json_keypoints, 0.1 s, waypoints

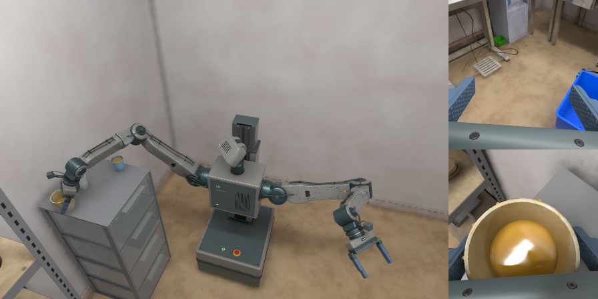R 560 -713 33, 41 -40 -82, -70 -72 0, 110. L 477 656 42, 63 64 -44, 69 -72 -8, 110. Camera 1171 295 1064, -74 -24 -63, -30 95 -1
{"right": {"points": [510.2, -665.3, 131.2, 604.7, -666.1, 32.8, 514.4, -759.5, 32.6]}, "left": {"points": [401.9, 579.1, 95.4, 521.6, 609.3, 37.3, 432.2, 703.1, 47.2]}}

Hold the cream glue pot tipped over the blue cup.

{"right": {"points": [509.1, -663.8, 135.9, 603.9, -664.8, 37.7, 513.1, -757.9, 37.2]}, "left": {"points": [401.9, 579.1, 95.5, 521.7, 609.3, 37.5, 432.2, 703.2, 47.3]}}
